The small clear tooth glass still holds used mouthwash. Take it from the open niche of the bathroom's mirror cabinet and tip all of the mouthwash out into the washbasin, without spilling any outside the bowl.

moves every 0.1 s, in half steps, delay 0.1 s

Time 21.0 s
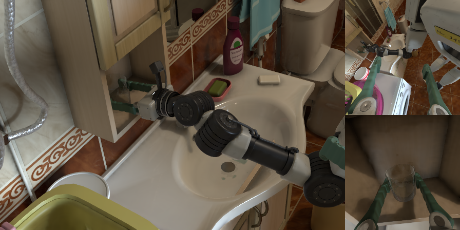C540 R446689506418517554555500584068e573717446 L560627366510557582585538463124e579613238

R500502500500500500522
hold
hold
R500500500
hold
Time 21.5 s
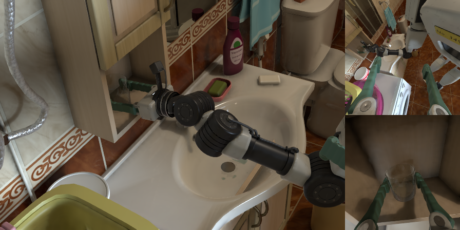C540 R446689506418517554555500584086e573717446 L560627366510557582585538463124e579613238

hold
R506498496
R518498488
R533498477
R547496469
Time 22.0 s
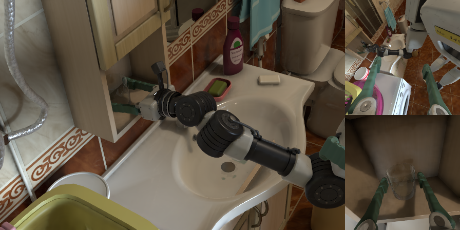C540 R449689504418517554555500584090e576718444 L560627367510557582585538463124e579613238

R559492459
R573490452
R581488448500502500527e553516469
R582488446e555516477
R576490451500500500534e550512472
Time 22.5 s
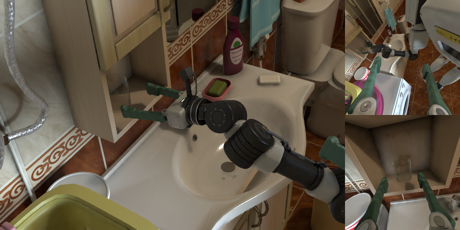C540 R468686491418517554555500584090e590723435 L560627366510557582585538463124e579613238

R567490456e542508470
R553492463e531504487
R538496474e520502497
R523498485e511500494
Re503500493
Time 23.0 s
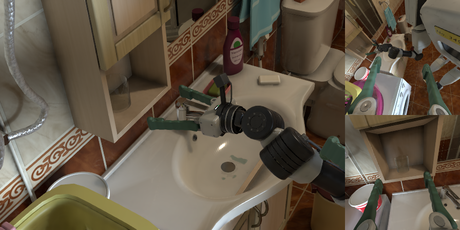C540 R483684481417517554555500584124e599724431 L560627366510557582585538463124e579613238

R501500498
hold
hold
hold
hold
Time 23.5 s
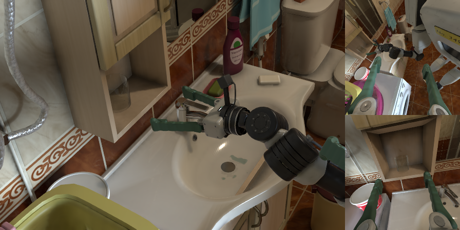C540 R484684481418517554555500584124e599724431 L560627366510557582585538463124e579613238

hold
hold
hold
hold
hold
